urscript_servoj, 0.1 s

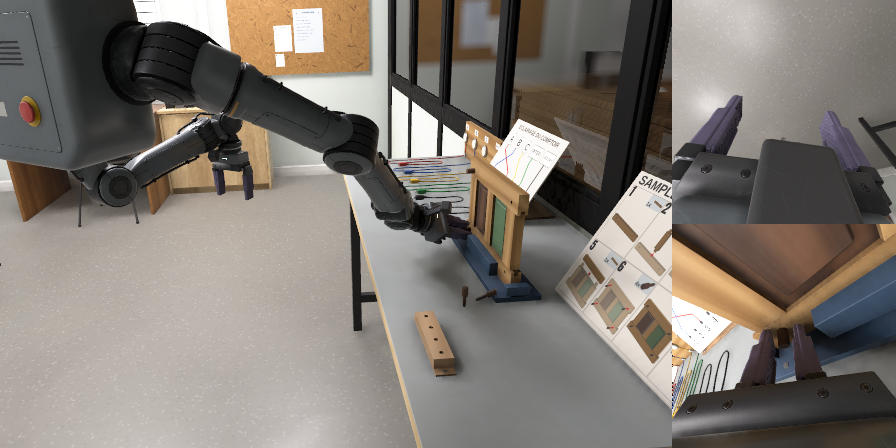R joints 57 37 -103 45 6 -46 -23, 701 -530 40, 71 -59 -38, -68 -45 -57, 23. L joints 23 -9 -9 87 -14 -111 25, 533 102 112, 0 0 -100, 0 -100 0, 94. Torso joints 496. Base. Camera -568 -884 578, 80 47 -37, 50 -87 -4
servoj([0.9882, 0.6447, -1.7985, 0.7929, 0.1121, -0.8015, -0.3928]) # right
rq_move(191) # right
servoj([0.3928, -0.1643, -0.1624, 1.5161, -0.2430, -1.9418, 0.4406]) # left
rq_move(0) # left
set_torso([0.496])
set_base([0.000, 0.000, 0.0000])

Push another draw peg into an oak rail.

servoj([0.9926, 0.6909, -1.7953, 0.8981, 0.1222, -0.8493, -0.3954]) # right
servoj([0.3911, -0.1647, -0.1632, 1.5174, -0.2429, -1.9419, 0.4413]) # left
